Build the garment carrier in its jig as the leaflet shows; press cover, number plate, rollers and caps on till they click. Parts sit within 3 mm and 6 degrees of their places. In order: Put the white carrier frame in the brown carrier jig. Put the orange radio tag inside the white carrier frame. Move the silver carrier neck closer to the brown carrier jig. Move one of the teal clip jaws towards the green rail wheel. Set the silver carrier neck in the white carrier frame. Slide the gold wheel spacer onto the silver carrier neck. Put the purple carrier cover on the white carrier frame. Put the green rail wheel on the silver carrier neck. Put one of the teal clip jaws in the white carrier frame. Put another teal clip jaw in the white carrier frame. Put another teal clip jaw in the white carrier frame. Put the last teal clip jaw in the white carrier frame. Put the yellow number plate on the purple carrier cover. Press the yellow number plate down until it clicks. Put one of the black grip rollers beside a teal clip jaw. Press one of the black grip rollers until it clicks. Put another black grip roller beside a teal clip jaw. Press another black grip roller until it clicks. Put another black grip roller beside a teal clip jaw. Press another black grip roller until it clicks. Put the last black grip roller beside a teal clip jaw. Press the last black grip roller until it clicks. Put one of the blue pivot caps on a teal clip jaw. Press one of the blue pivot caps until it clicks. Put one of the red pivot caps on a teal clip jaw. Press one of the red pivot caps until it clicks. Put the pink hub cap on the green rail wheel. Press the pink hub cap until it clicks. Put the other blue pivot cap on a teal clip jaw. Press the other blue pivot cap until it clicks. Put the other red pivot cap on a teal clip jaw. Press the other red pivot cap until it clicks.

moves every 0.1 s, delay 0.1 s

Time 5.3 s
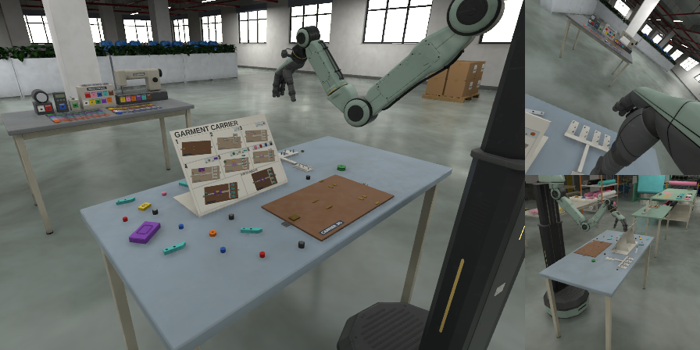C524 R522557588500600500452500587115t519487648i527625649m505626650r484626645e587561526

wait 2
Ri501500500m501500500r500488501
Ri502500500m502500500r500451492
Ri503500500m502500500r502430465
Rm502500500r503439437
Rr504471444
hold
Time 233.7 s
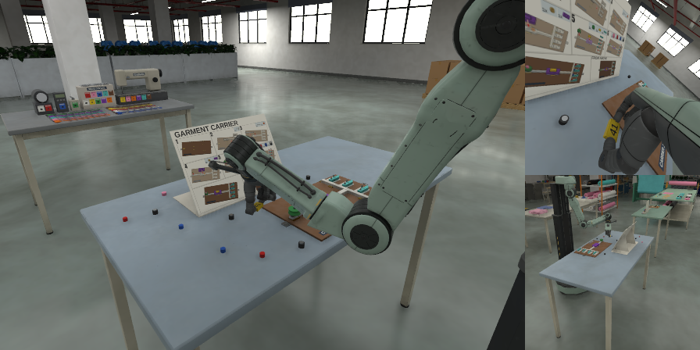C524 R498624463500600501548499588020t522529629i523583630m508554576r487551567e556595393

R556500528501511499500
R556500529501512498500
R556501528501512498500
R555501528501511499500
R556501529501511499500
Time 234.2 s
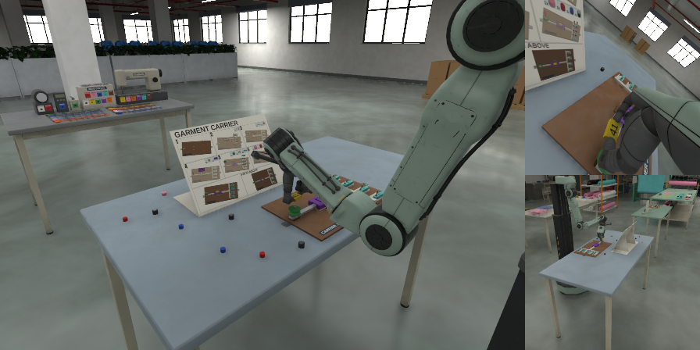C524 R529624479501600502566498575020t522529629i523583630m508554576r487551567e567598394

R554503528501511498500
R541509521501508498500
R525512513501505499500
R511508506
R503503502
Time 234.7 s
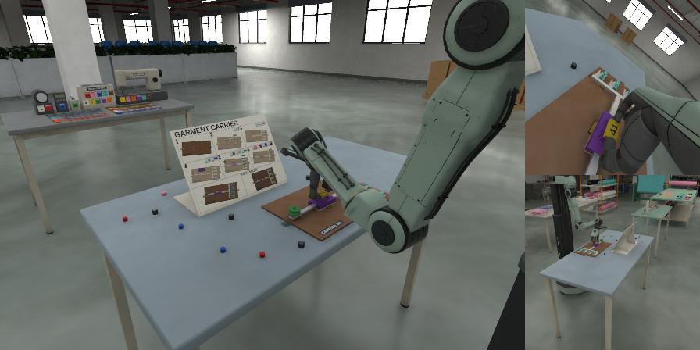C524 R552628490502600502576497565020t522529629i523583630m508554576r487551567e573598396

hold
hold
hold
hold
R500502501501501500500
R501505501
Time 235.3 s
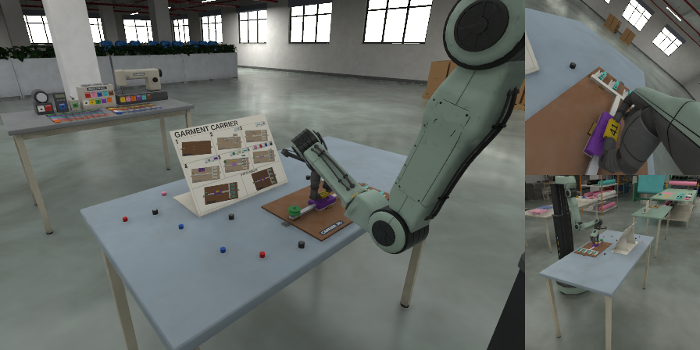C524 R552628490503600503576496565020t522529629i523583630m508554576r487551567e573598396

R501505501501500500500
R500504501
R500503500
hold
hold
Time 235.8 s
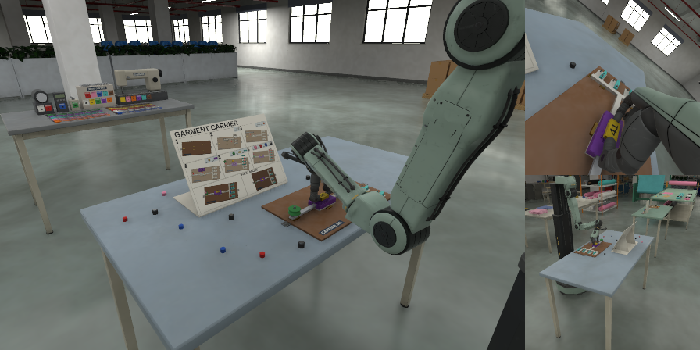C524 R552630491502600504576496564020t522529629i523583630m508554576r487551567e574598395

hold
R500500499
hold
R499501499
hold
R500501500
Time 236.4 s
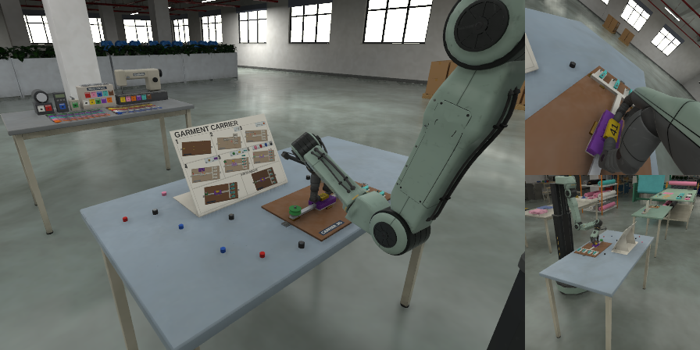C524 R552630490502600504577496564020t522529629i523583630m508554576r487551567e574598395

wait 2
Rt500502499i500497499
R500500500t500499500i500499500
Ri500501500
hold
Rt500499500i500501500
